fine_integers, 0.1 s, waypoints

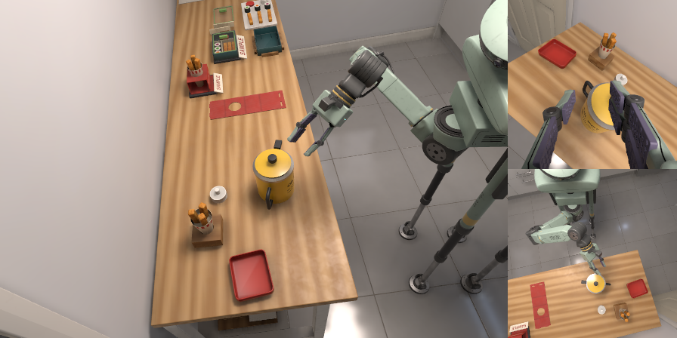R 692 165 262, 64 41 -64, 68 -69 24, 46. Base. Camera 688 785 976, 14 -59 -79, -99 -8 -12
69152,16460,26229,-24905,-11836,-12724,4610,0,0,0

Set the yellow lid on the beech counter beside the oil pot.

70321,16000,26554,-25396,-10384,-13000,4610,-57,-6,-4
